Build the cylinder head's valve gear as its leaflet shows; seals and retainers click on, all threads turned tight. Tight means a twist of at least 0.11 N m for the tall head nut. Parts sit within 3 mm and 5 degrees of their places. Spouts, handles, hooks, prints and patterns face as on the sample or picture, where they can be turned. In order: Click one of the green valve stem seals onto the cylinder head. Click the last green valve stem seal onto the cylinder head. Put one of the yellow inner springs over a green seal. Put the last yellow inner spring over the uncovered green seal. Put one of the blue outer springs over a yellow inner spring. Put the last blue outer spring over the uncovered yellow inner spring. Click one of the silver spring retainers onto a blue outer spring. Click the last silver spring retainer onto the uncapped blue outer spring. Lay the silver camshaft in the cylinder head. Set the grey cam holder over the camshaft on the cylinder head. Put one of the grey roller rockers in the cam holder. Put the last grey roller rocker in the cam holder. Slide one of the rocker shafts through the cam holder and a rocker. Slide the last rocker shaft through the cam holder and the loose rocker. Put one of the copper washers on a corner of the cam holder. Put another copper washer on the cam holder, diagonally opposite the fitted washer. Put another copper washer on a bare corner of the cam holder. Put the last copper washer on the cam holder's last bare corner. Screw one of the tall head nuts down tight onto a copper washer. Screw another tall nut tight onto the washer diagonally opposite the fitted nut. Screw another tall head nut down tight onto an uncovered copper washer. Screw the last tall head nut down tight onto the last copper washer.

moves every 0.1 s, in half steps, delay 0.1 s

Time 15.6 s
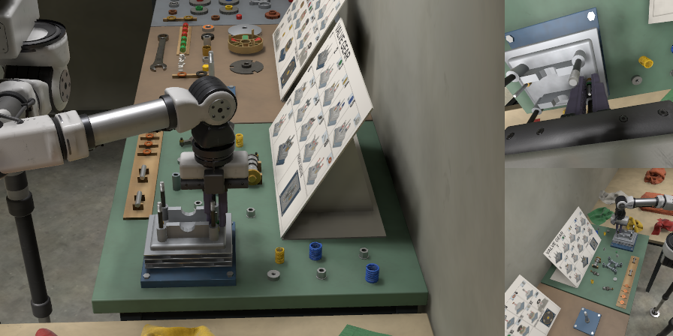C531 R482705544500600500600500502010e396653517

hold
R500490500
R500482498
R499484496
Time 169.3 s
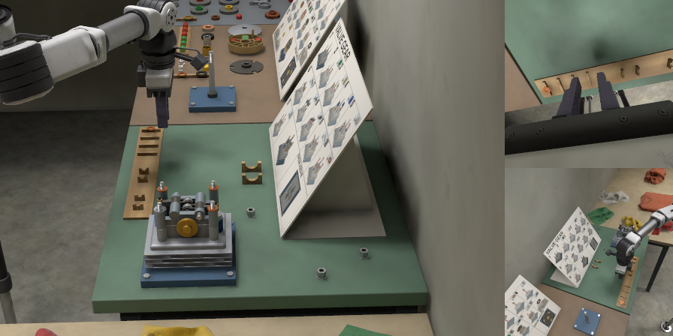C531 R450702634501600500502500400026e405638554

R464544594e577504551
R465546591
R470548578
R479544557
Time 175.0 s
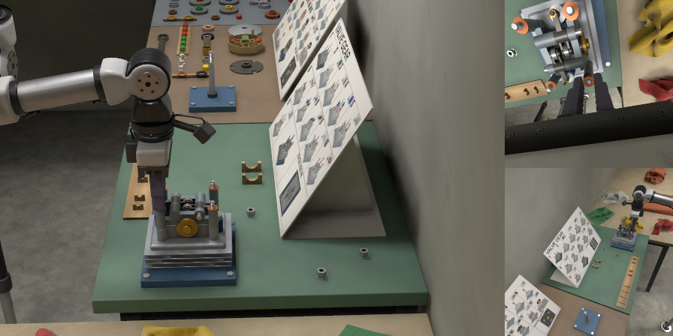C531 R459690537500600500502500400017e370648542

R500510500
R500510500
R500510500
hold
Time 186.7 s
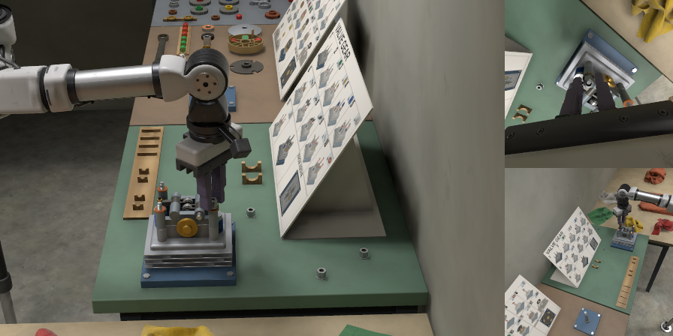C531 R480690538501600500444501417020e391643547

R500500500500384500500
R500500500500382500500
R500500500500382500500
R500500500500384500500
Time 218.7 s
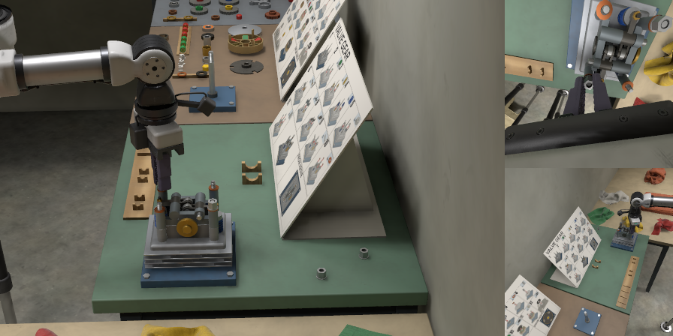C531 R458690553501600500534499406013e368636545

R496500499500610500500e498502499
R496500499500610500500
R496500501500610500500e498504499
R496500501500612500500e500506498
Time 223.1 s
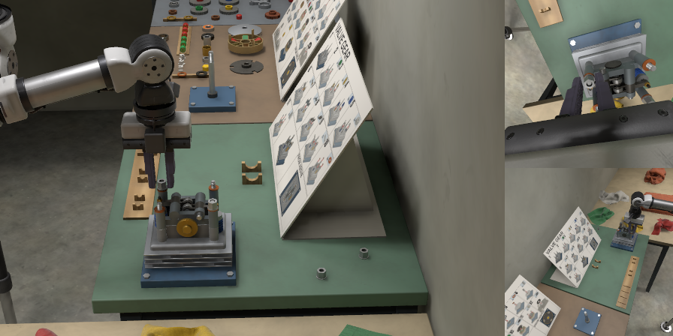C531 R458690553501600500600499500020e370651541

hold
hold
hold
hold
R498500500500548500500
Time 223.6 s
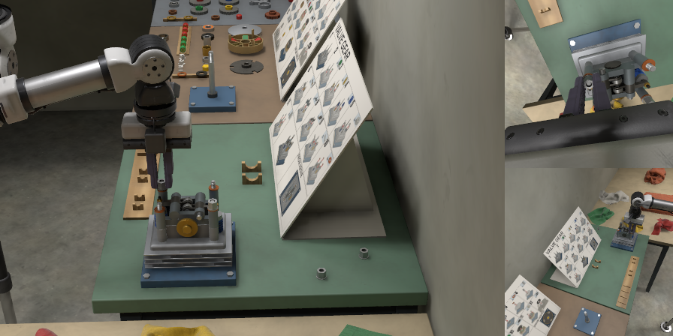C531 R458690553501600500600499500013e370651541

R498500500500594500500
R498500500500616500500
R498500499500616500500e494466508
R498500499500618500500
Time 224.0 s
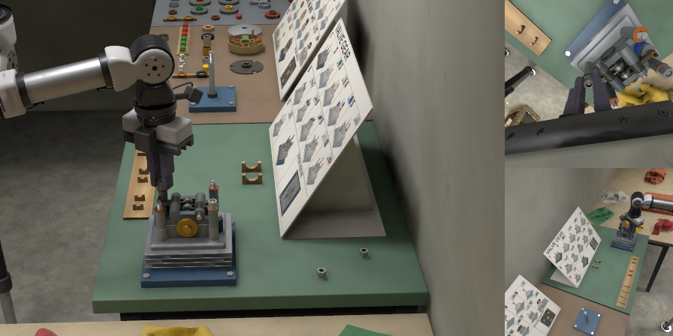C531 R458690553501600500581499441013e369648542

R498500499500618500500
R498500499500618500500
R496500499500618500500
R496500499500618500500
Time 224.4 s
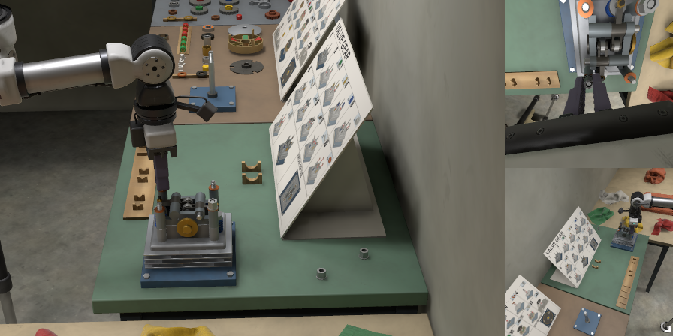C531 R458690553501600500521500402013e368641543

R496500501500618500500e497486505
R496500501500618500500e498498500
R496500501500618500500
R496500501500618500500e500500500
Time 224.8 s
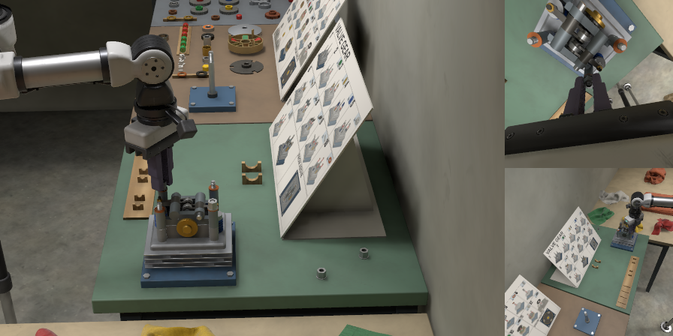C531 R458690553501600500433501426013e368638544

R496500501500618500500
R496500501502616501500e500506498
R496500501502616500500e501506498
R498500500502618500500
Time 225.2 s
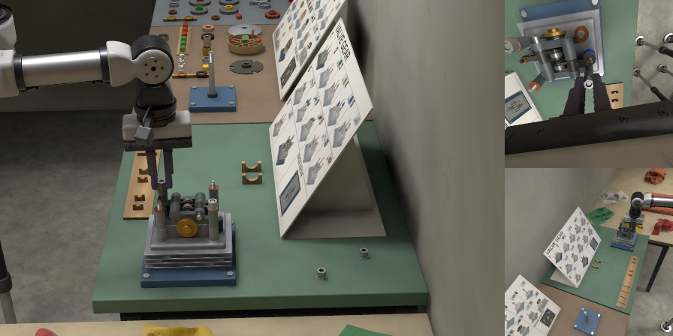C531 R458690553501600500401501489013e368637545

R498500500500610500510e502504500
R498500500500572502507
Re501514496
R498498500500506500500
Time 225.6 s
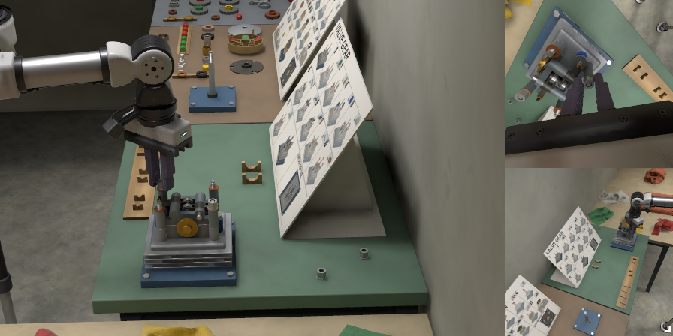C531 R458690553500600500419500558023e368638544

R500500502500494500500
R500500500500456500500
R500500500500414500500
R500500500500392500500
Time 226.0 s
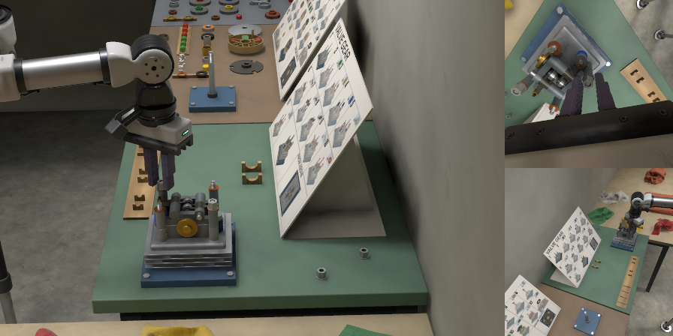C531 R458690553500600500413501549020e368639544

R500500500500388500500
R502500500500388500500
R502500500500388500500
R500500502500388500500
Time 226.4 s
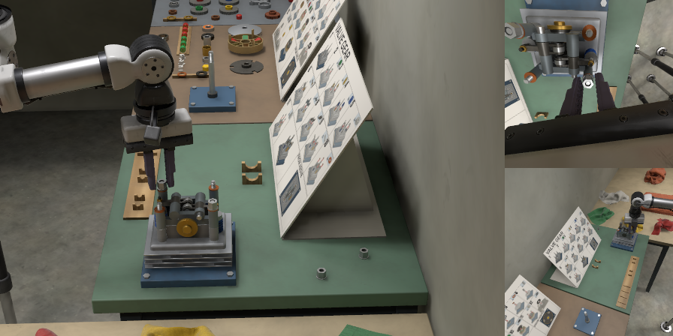C531 R458690553501600500404501473020e369645542

R500500500500388500500
R500500500500388500500e500500500
R500500500500388500500
R500500500498388500500
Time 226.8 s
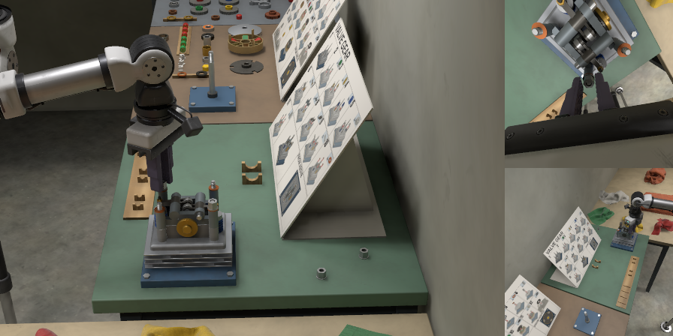C531 R458690553501600500453501412020e369648541

R500500502500388500500e502500500
R500502500500388500500e499488502
R500500498500388500500
R500500500500388500500e504508499
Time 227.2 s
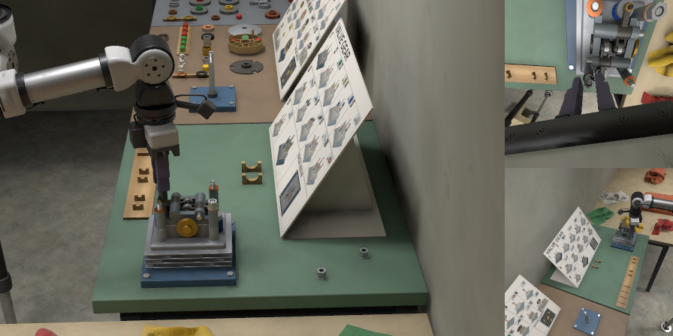C531 R458690553501600500541500409020e369648542

R500500500500388500500e500492502
R500500500500388500500
R500498500500388500500
R500500500500388500500e500500500
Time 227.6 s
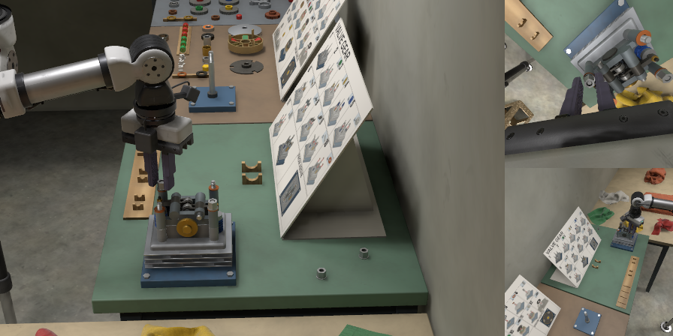C531 R458690553501600500590499457020e369648541

R500502500498388500500e497486503
R498500500498388500500
R500500500500388500500
R502500500500388502500e502494501
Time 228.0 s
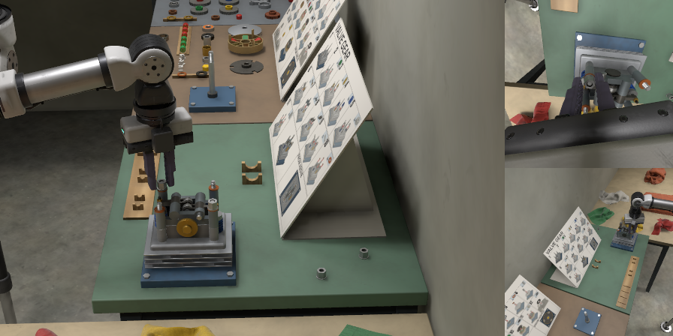C531 R458690553501600499594499535020e369648541

R500500500500388502500e499488502
R500498500500388500500
R500500500500396500500
R500502500500434500500
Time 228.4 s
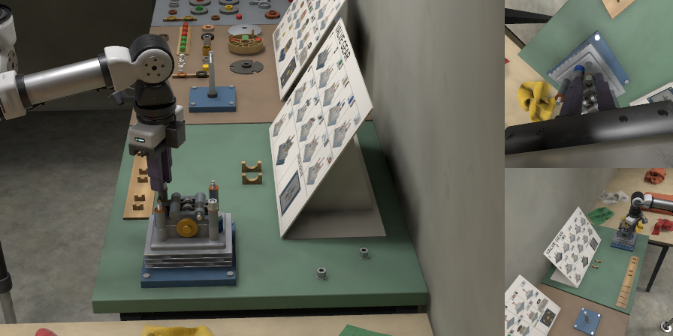C531 R458690553501600500539500592020e370649541

R500500500500474500500
hold
R500500500500500500480
hold
hold
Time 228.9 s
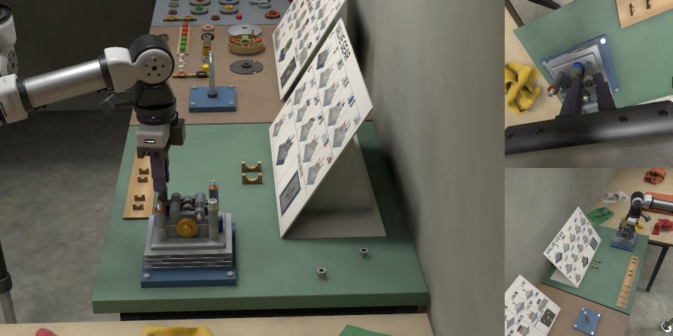C531 R458690553501600500510500599020e370651541

hold
hold
hold
hold
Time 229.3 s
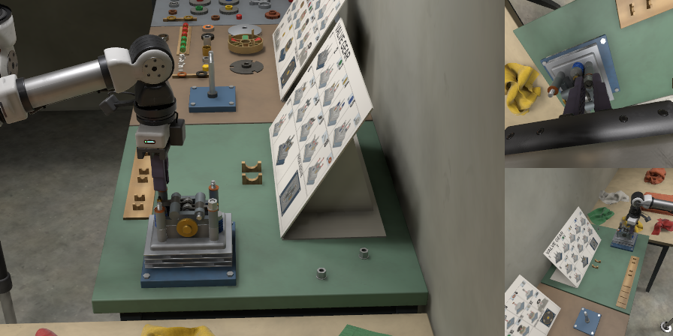C531 R458690553501600500510500599013e370651541

hold
R500500500500544500500
R500500500500588500500
R500500500500608500500
R500500500500608500500
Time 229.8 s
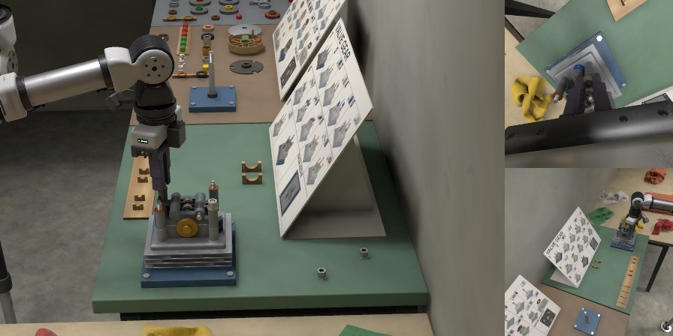C531 R458690553501600500539500592013e370649541

R500500500500610500500e494468508
R500500500500610500500
R500500498500610500500
R498500499500610500500
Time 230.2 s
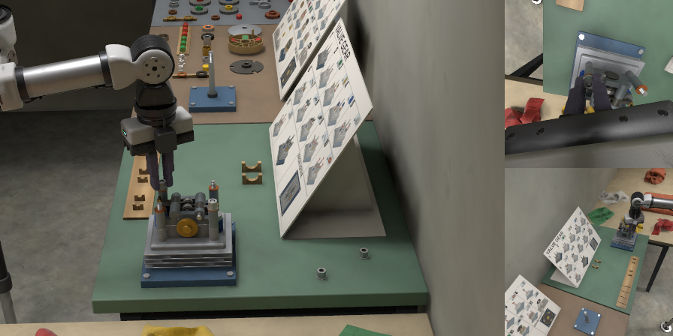C531 R458690553501600500593499537013e369643543

R498500499500610500500
R498500499500610500500
R498500499500610500500e497486505
R498500499500610500500e496498501
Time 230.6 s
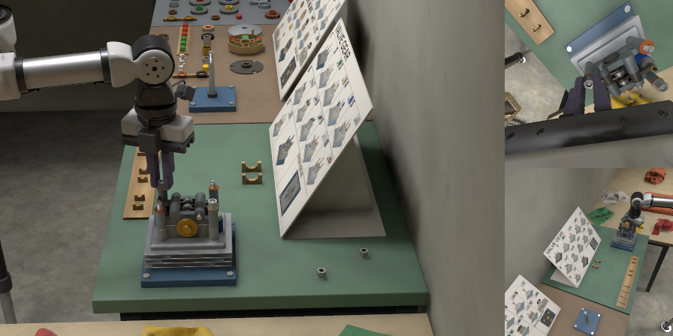C531 R458690553501600500592499460013e368637544

R498500499500610500500e498500500
R498498499500610500500e497508497
R496498499500610500500
R496498499500610500500e497490503
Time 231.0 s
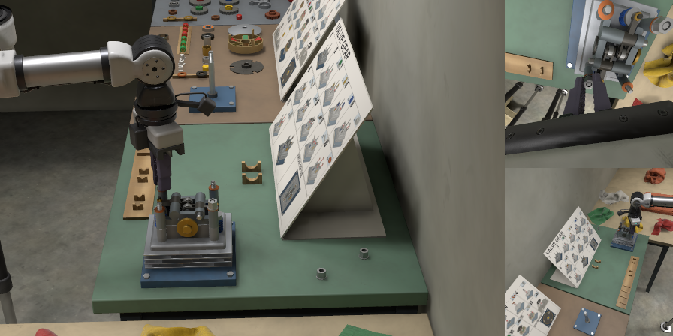C531 R458690553501600500545500411013e368637545

R496498499500610500500e498502499
R496498499500610500500
R496498501500610500500e497510497
R496498501500610500500
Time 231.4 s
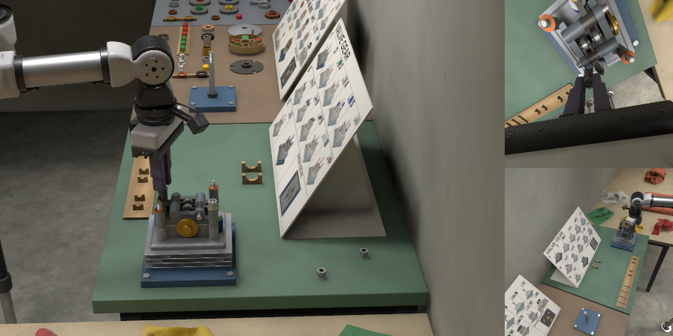C531 R458690553501600500469500405013e368636545

R496498501500610502500e499494502
R496498501500610502500e500500500
R496498501500610500500e500504498
R496498501502610500500e500506498
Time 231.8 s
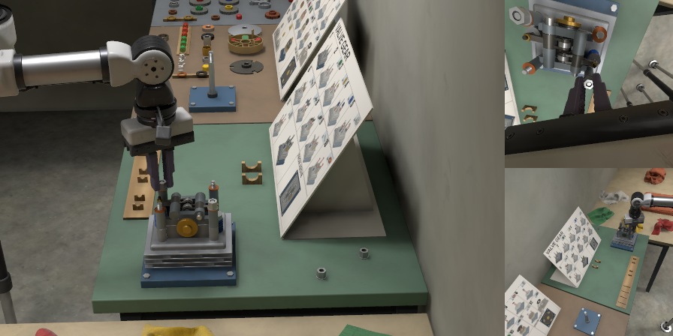C531 R458690553501600500406501465013e368637545

R498498500502610500500e500506498
R498498500502606500500
R498498500500588500500
R498498500500570500500
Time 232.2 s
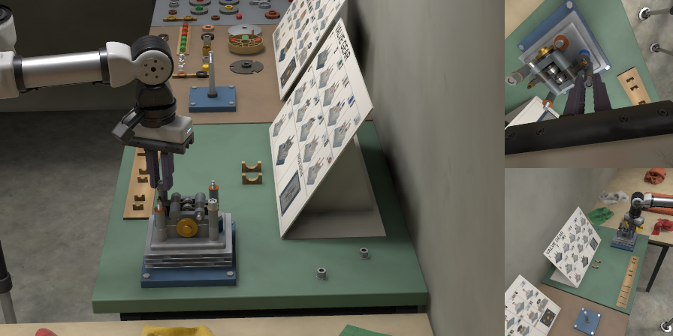C531 R458691553501600500409501541013e368637545

R498498500500560500500e500496502
R498498500500556500500e502518493
R498498500500536500500
hold
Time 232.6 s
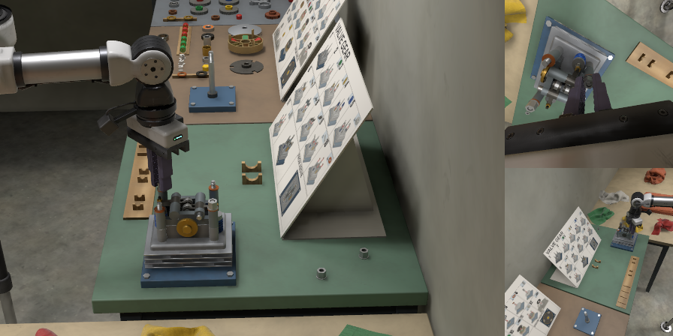C531 R458691553501600500433501574013e367636545

hold
R498498500500502500510
R498498500500502500507
hold
hold
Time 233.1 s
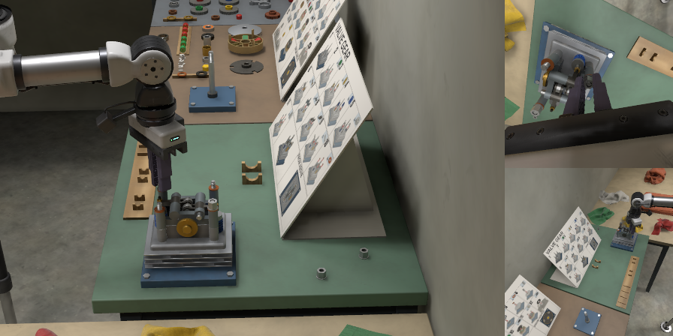C531 R458691553501600500441501580013e367636545

hold
hold
R502496500
R502478500500496500500
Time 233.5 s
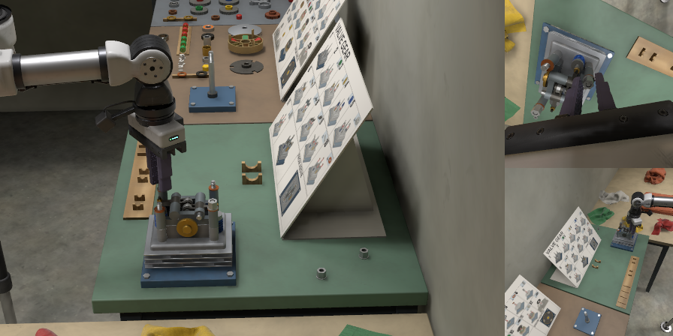C531 R458690553501600500441501581020e367636545

R504460501500484500508
R516454500500452500500
R531462500500420502500
R545476499500404502500
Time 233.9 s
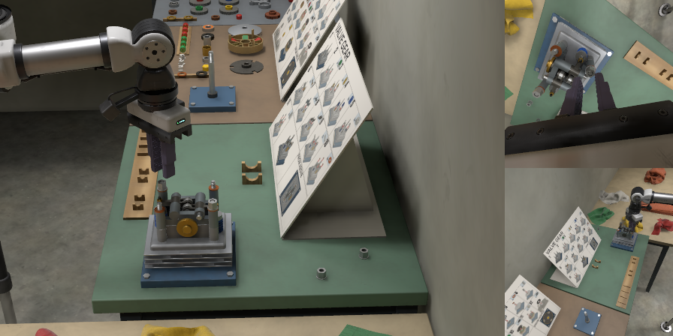C531 R460682553501600500424501565020e369635546

R553490499500400500500
R558500500500400500500e562532499
R558504500500400500500
R555508498500398500500
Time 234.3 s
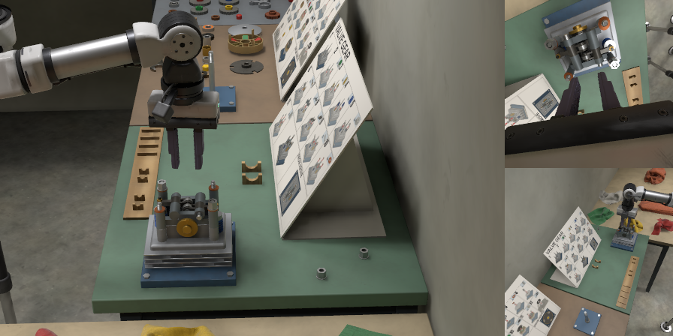C531 R471681553500600501400500499028e381639545

R555512498500398498500
R553516499500398500500
R553520499498400500500
R551524499498400499500
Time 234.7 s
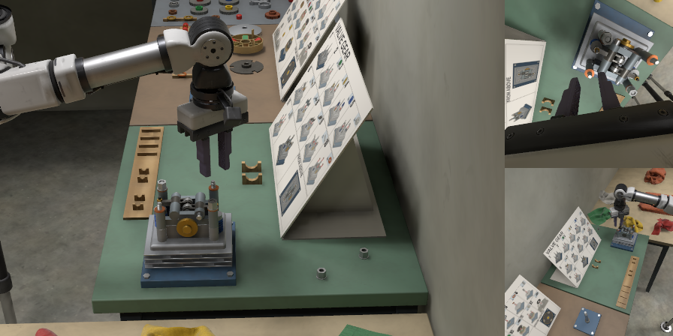C531 R482683552500600501426500433028e393644547

R549526500500398498500
R547528498500398500500
R545534499500400500500
R541538498500400500500
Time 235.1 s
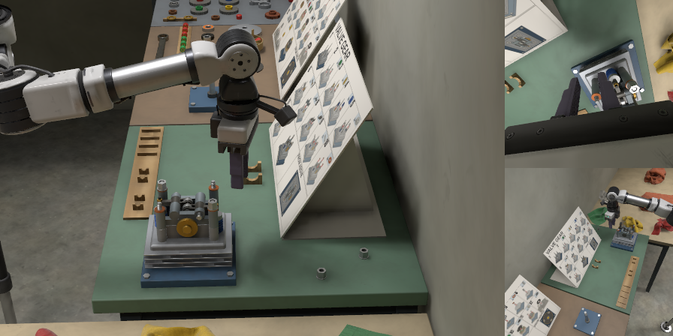C531 R493689552500600500489500401028e403649550

R535542499500398500500
R527546499500398500500
R520550499500406498500
R510548499500430498500
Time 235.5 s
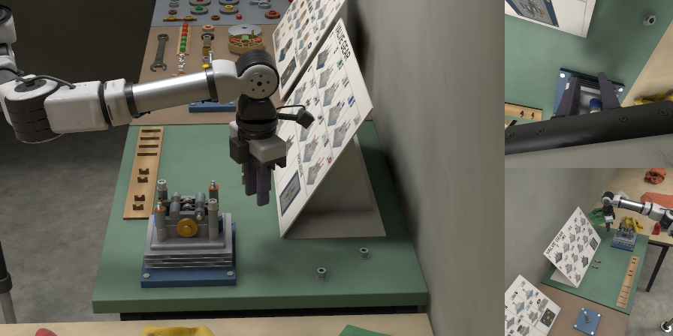C531 R499698552500600500558500418028e410654553

R504540499500456500500
R500524500500478500500
hold
hold
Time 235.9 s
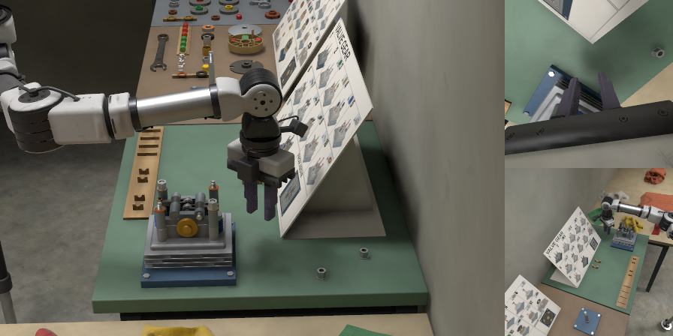C531 R500705552500600500578500438028e411659552

hold
hold
B506495500
B516486500
B528476500
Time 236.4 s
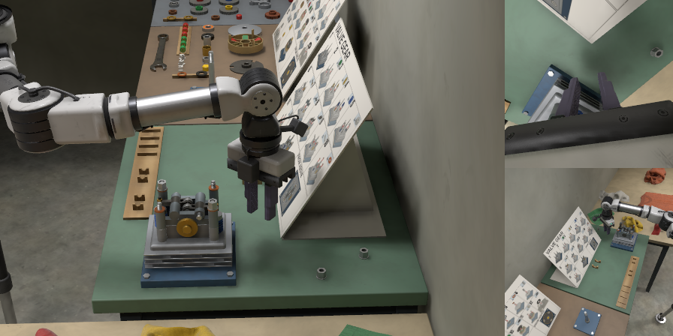C531 R501705551501600500579499438028e411659552

B536469500
B540465500
B539466500
B534470500
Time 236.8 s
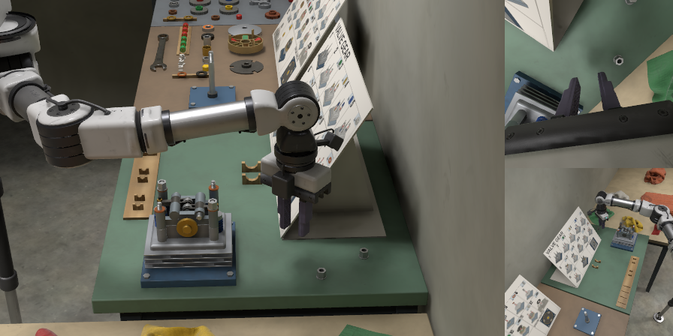C531 R515705540500600500578500438028e425659540

B526477500
B515487500
hold
hold
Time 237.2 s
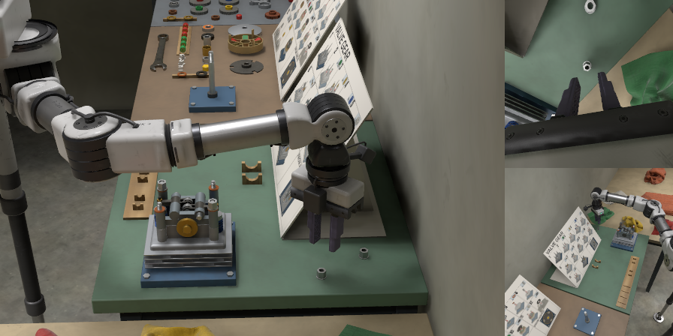C531 R527706530500600500578500438028e437659530

hold
hold
hold
hold
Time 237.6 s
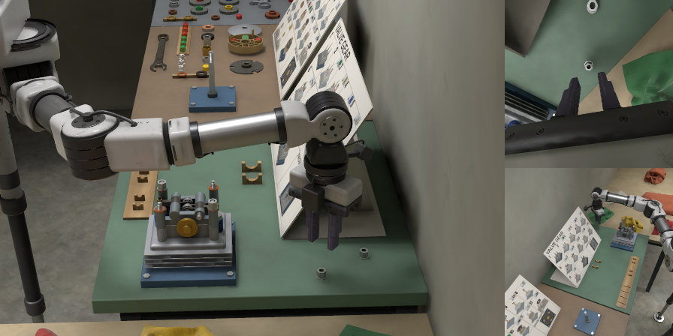C531 R526705531500600500578500438028e436659530

hold
hold
R500498500500484500500
R500498500500466500500
R500512500500448500500
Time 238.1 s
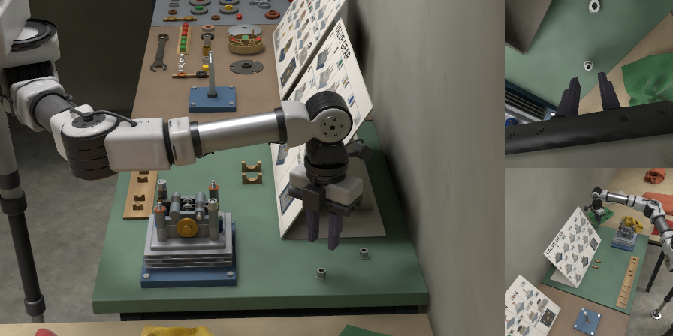C531 R526705531500600500583500444028e436659530

R500528502500436500500
R500536502500430500500
R502536500500428500500
R500534500500428500500
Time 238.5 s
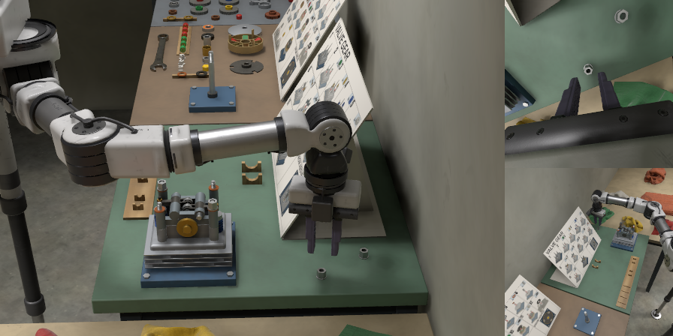C531 R526710531501600500598499480028e436661530

R500534502500430502500
R500528502500442500500
R502520500500458500500
R500510498500478500500
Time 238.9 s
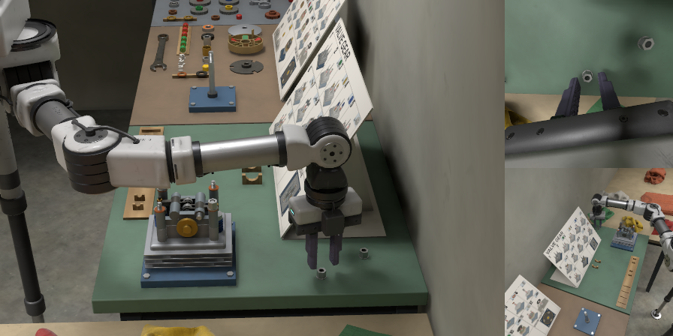C531 R526717531501600500595499532028e436664530

hold
hold
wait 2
R500508500
R498516499500502500500
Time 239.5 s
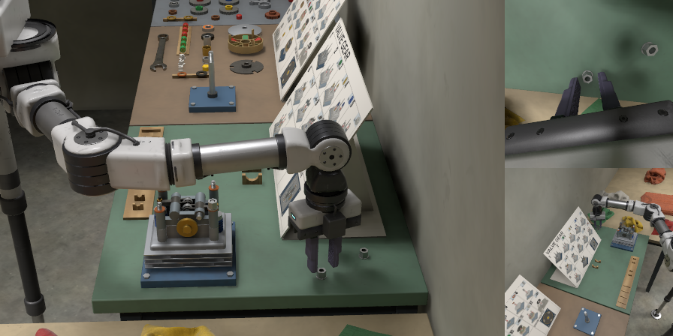C531 R526718531500600500593499537028e436665530

R498522499
R500520498500502500500
R500512500
hold
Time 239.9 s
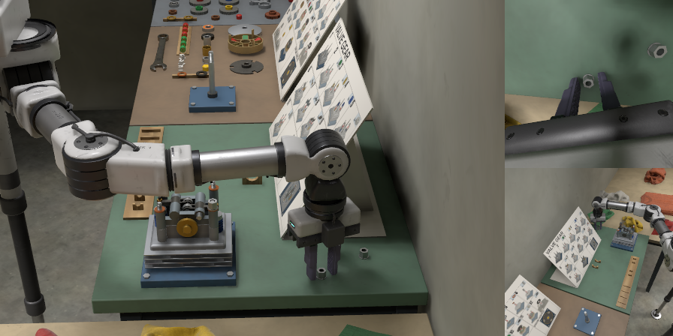C531 R526722530500600500593500536028e436667529

hold
R500500500500500500472
hold
hold
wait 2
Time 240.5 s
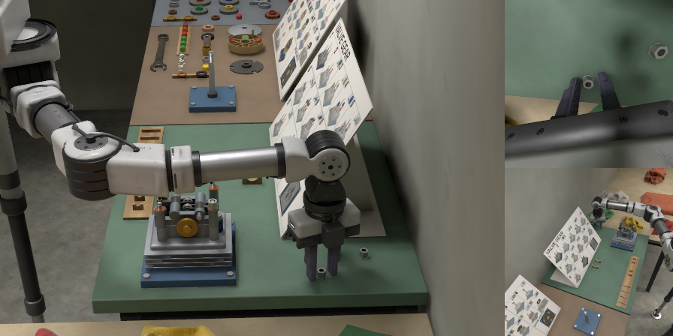C531 R526722530500600500593500536028e436667529

hold
hold
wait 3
R492480502500488500500
R484458508500476500500
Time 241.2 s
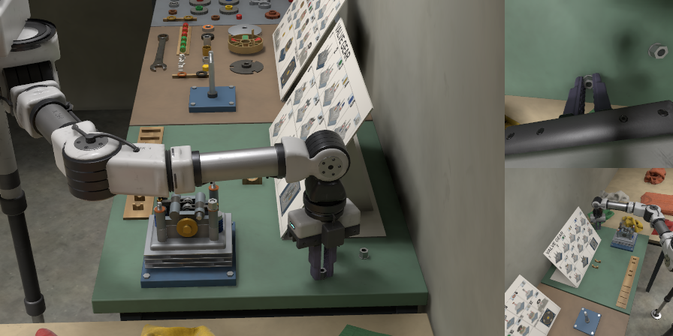C531 R526722530500600500593500537013e436667529

R467438517500462500500
R453432524500454500500
R443432529500450502500
R438434532500450502500
